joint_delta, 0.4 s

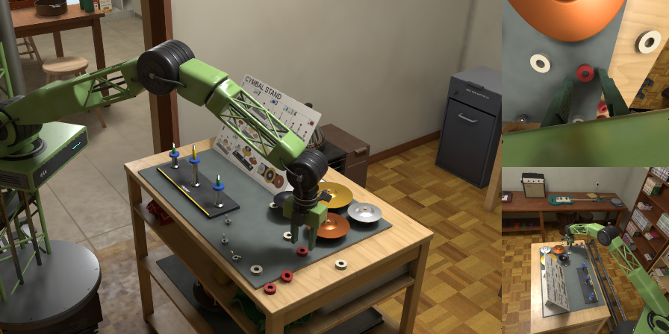R joints 10 61 61 0 58 -81, 1085 -179 799, 0 0 -100, 95 -33 0, 44. Torso joints 573. Base. Camera 1316 -1473 1805, -25 83 -50, 96 29 0

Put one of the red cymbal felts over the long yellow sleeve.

R500512506500482500500 B500500500
